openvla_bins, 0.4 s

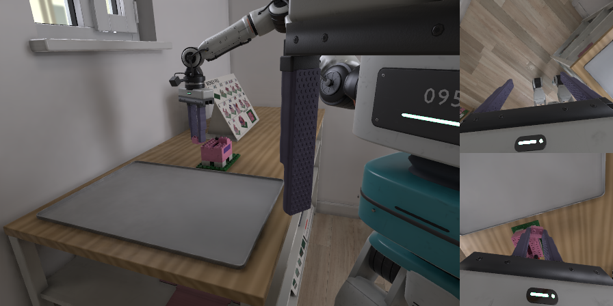R -108 -53 971, 2 94 34, -70 -23 68, 31. L 92 59 190, 3 94 34, -48 -28 83, 128. Base. Camera 386, -3 -94 -34

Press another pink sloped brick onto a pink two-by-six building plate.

154 109 158 126 66 104 0 128 128 128 128 128 128 255 128 128 128
